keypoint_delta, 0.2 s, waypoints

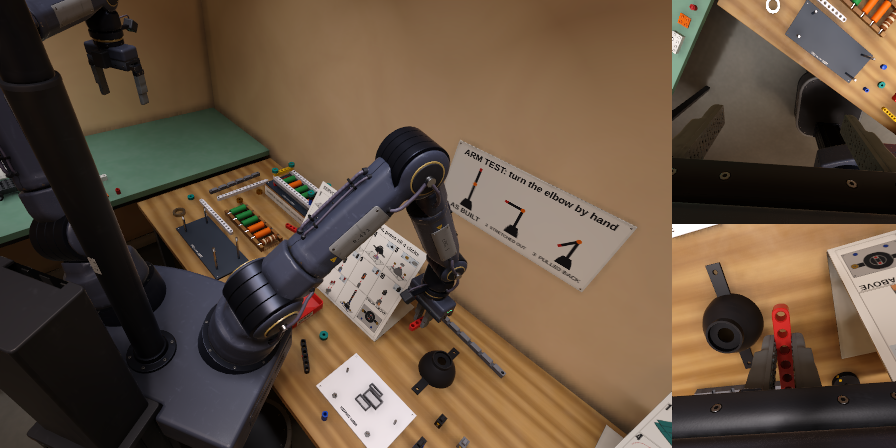R 298 782 549, 0 100 0, -55 0 84, 14. L -508 411 923, 0 100 0, 95 0 -31, 110. Base. Camera 930, 6 65 75, 100 -10 0

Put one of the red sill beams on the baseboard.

R470468512491501510506501487 L500500500500500500500500500 B500500500
